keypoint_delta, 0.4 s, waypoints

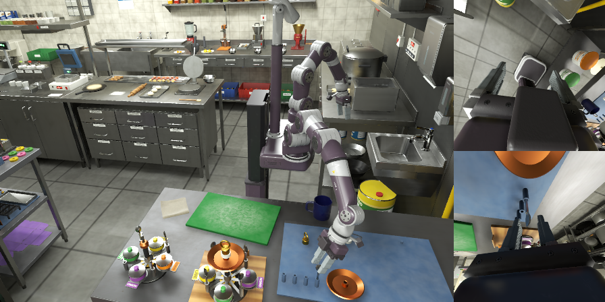R 279 919 776, -41 91 -11, 26 0 -96, 34. L 670 807 1792, 16 98 -15, 10 -16 -98, 94. Base. Camera 1041, -2 50 87, 100 5 0

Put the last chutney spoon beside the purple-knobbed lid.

R498512500502500499503500499 L500500500 B500500500
